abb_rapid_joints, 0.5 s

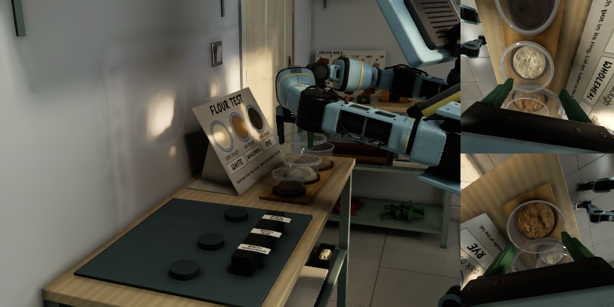R joints 132 15 -87 62 101 -94 -45, 627 -79 930, -3 12 -99, -100 -7 2, 93. L joints 134 14 -91 66 -78 90 147, 618 52 930, 2 -12 -99, 100 7 1, 93. Torso joints 308. Base. Camera -220 1422 1370, 61 -74 -28, -78 -62 -3
T_ROB_R: MoveAbsJ [131.7,15.0,-86.9,62.1,100.5,-94.0,-45.4], vmax, fine, tool0;
T_ROB_R: g_MoveTo 93.1;
T_ROB_L: MoveAbsJ [133.9,13.6,-90.7,65.7,-77.8,89.6,146.9], vmax, fine, tool0;
T_ROB_L: g_MoveTo 93.0;
Set_torso [307.5];
Set_base [0.0,0.0,0.0];

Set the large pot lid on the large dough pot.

T_ROB_R: MoveAbsJ [129.4,19.5,-87.6,59.8,100.4,-93.6,-62.2], vmax, fine, tool0;
T_ROB_R: g_MoveTo 92.0;
T_ROB_L: MoveAbsJ [132.1,5.1,-91.7,61.1,-79.1,85.5,158.9], vmax, fine, tool0;
T_ROB_L: g_MoveTo 91.8;
Set_torso [310.1];
Set_base [-0.1,-0.1,0.0];
